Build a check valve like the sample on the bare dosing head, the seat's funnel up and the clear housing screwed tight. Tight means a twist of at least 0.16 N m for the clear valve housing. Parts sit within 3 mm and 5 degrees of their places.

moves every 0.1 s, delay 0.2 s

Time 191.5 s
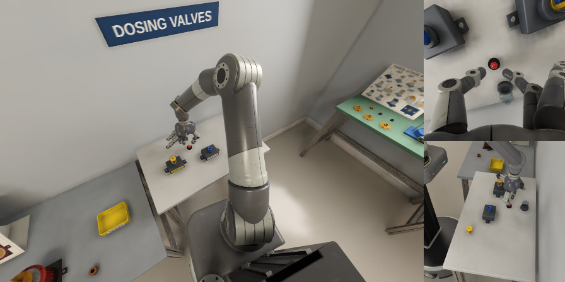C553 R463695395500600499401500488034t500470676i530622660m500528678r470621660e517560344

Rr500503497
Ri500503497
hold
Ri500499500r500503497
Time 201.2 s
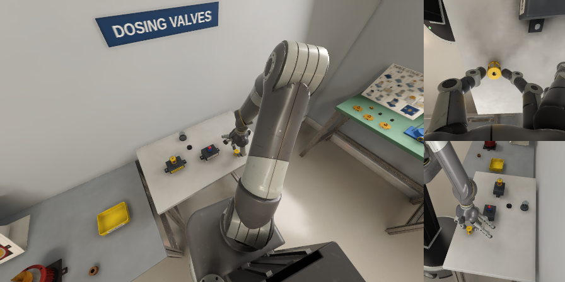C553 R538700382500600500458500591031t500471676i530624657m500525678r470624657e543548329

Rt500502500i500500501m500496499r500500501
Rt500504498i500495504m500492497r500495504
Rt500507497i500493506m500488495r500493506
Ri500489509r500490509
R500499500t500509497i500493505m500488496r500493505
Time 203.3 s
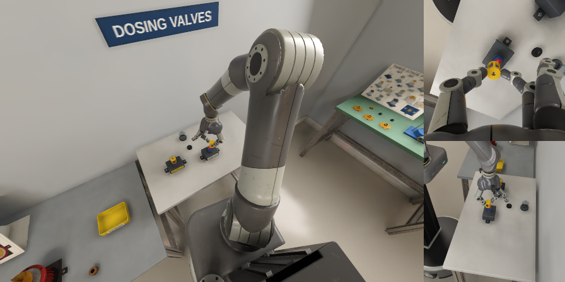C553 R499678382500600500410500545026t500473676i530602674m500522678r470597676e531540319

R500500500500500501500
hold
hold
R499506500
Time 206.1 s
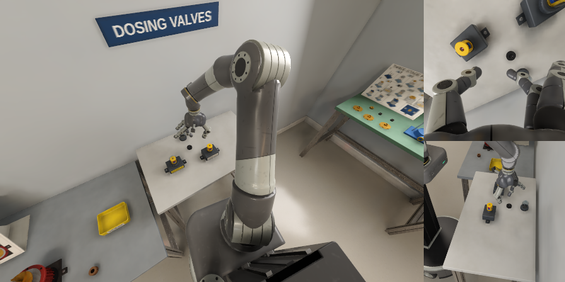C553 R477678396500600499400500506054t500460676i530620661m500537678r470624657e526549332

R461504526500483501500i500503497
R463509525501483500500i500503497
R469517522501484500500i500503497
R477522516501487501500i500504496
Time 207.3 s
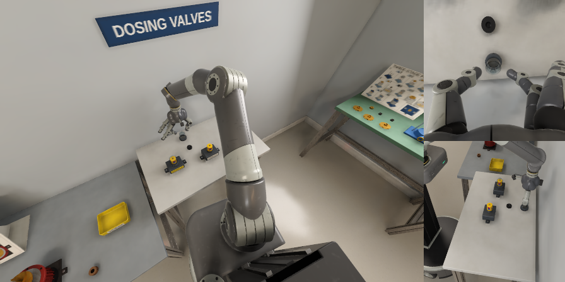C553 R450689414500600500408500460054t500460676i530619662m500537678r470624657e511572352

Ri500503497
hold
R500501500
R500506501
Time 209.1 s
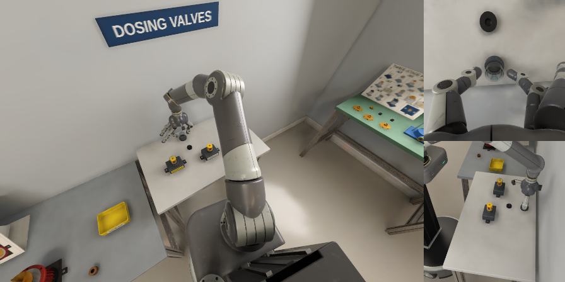C553 R451698415500600500408500460052t500461676i530624657m500537678r470624657e510577355

Rt500505500m500495500
Rt500505500m500495500
Rt500505500m500495500
Rt500502499m500497499
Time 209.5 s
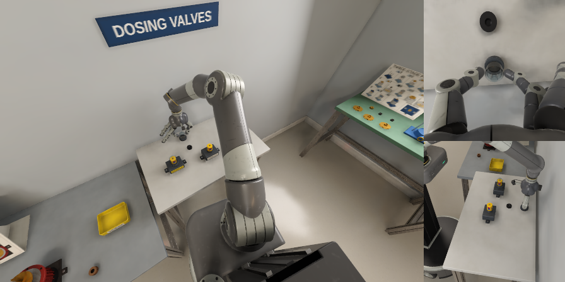C553 R451698415500600500408500460040t500467676i530624657m500530678r470624657e510577355

Rt500506498i500496504m500489497r500496504
Rt500511496i500493506m500482494r500493506
R500495500500499500500t500513496i500493506m500480493r500493506
R500486500500496500500t500514496i500492506m500480493r500492506
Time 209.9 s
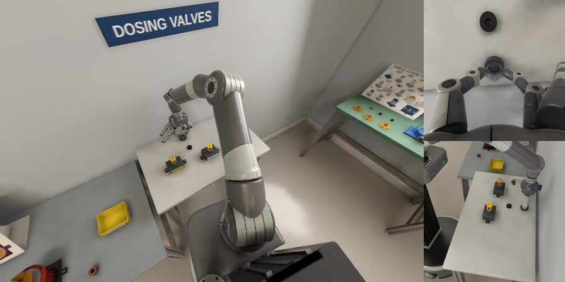C553 R451698415500600500408500460035t500469676i530623658m500528678r470623658e510577355

R503474498500492500500i500492506r500492506e510488494
R508464494500487500500i500492506r500492506
R516462489499484500500i500492505r500492505
R524465483499483500500i500492505r500492505
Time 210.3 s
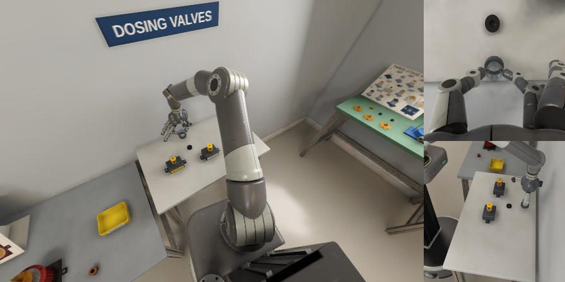C553 R452690414500600501412500452034t500470675i530613666m500527678r470613666e512573353

R531472478500482500500i500493504r500492505
R536480475500482500500i500492504r500492504
R538487473499482499500
R539492472499482499500i500494503r500496502
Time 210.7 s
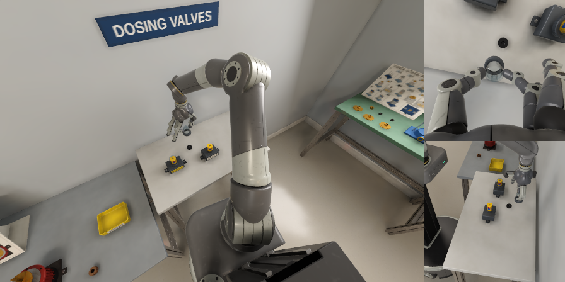C553 R463676406499600501428500430034t500470675i530604672m500527678r470604672e522561345

R540495472499482500500i500494503r500495502
R540498471499482500500
R539500473499483500500
R536500475499484500500e522488477
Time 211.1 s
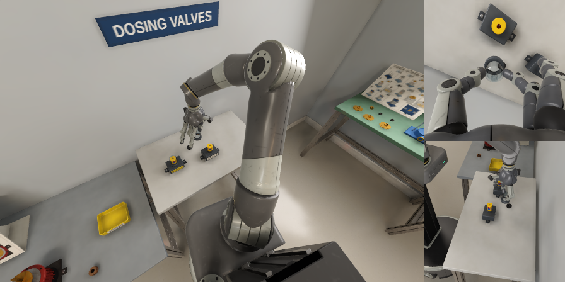C553 R481672394500600501451501413034t500470675i530597676m500527678r470597675e535550333

R529500479499487499500e517491481
R520500486499491499500
R511500493499495500500
hold
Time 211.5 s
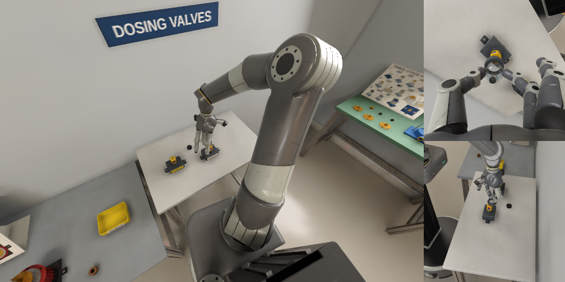C553 R495672384500600501472501404034t500470675i530595676m500527678r470595676e543544322

R501500499
hold
hold
hold
hold
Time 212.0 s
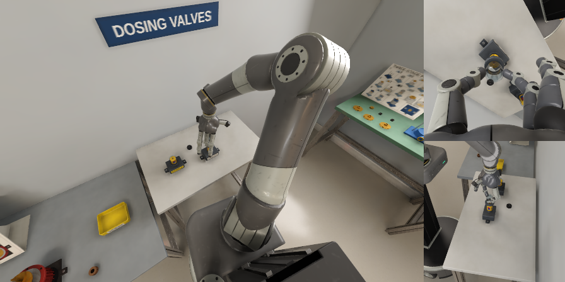C553 R497672382499600500474500403034t500470675i530595676m500527678r470595676e545543320

R500507500
R500514499
R500517500
R500517500
R500517500
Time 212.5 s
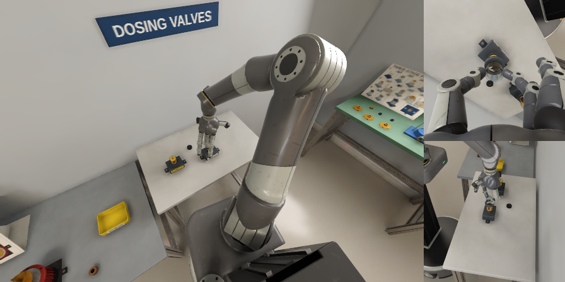C553 R497676382500600500474500403034t500470675i530595676m500527678r470595676e545544322

R500515500
R500512500
R500508500
R500504500
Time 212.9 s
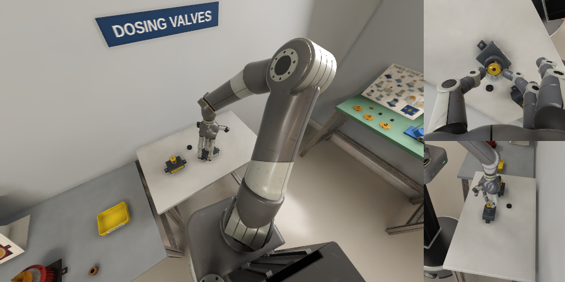C553 R497683382500600500474500403034t500470675i530595677m500527678r470595676e545548327

hold
R500501499
hold
hold
R500501500500523500500
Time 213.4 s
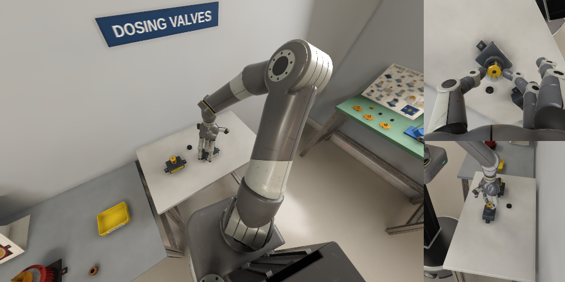C553 R497685382499600500474500403034t500470675i530595677m500527677r470595676e545549328

R499501500500546500500
R499501500500553500500
R499501500500553500500
R499501500499553500500
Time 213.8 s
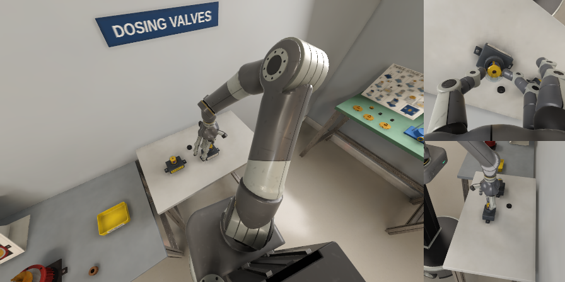C553 R497685383500600500435500424033t500470675i530595677m500527677r470595676e542547328

R499501500500553500500
R499501500500553500500
R499501500500553500500
R499501501500552500500
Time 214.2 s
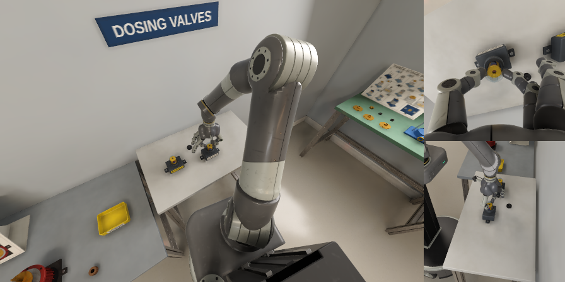C553 R497685383500600500400500496033t500470675i530595677m500527677r470595676e534545325

R499501501500552500500
R499501501500552500500e489498498
R499501501500553500500
R499501501500553500500
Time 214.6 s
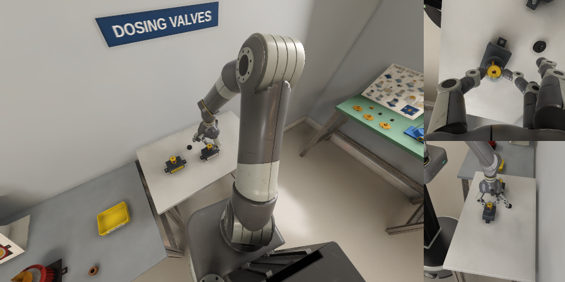C553 R497685383500600500429500570033t500470675i530595677m500527677r470595676e527543324

R499501501500552500500
R500501501500552500500
R500501501501553500500
R500501501501553500500
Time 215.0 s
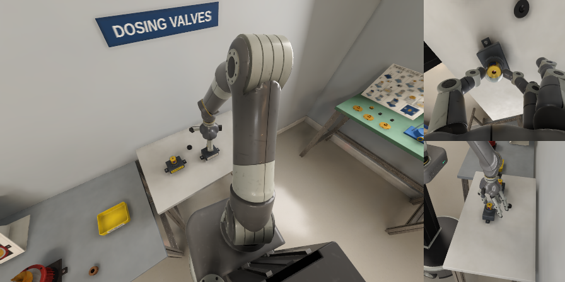C553 R497686383500600499503501600033t500470675i530595677m500527677r470595676e522543323

R500501500500552500500
R500501500500553500500
R500501500500553500500
R500501500500552500500
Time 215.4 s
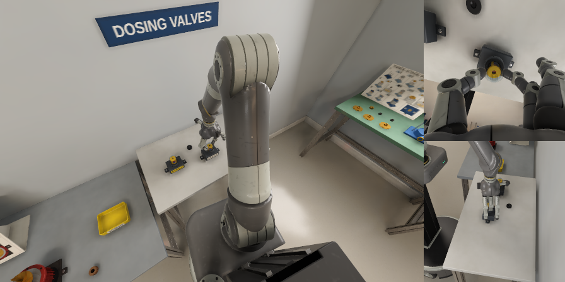C553 R497686383500600500575500566033t500470675i530595677m500527677r470595676e515542321

R500501500500552500500
R500501500500553500500e489501497
R500501500500553500500
R500501500500552499500
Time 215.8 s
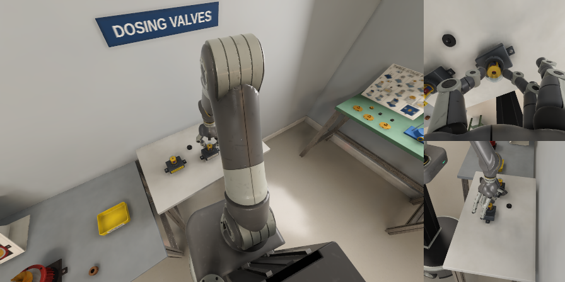C553 R497686383500600500600500490033t500470675i530595677m500527677r470595676e509542319

R500501500500552499500
R500501499500552500500
R500501499500552500500
R499502499500553500500
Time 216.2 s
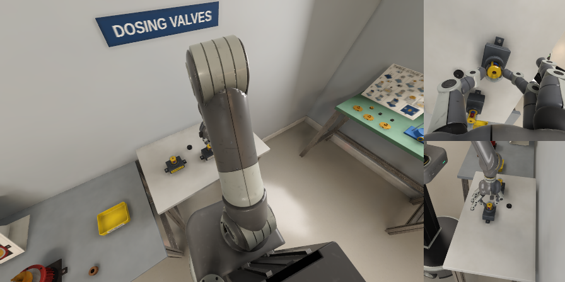C553 R497686383500600500561500420033t500470675i530595677m500527677r470595676e503543317

R499501499500549500500e485503498
R500501499500529500500
R500501500500509500500
hold
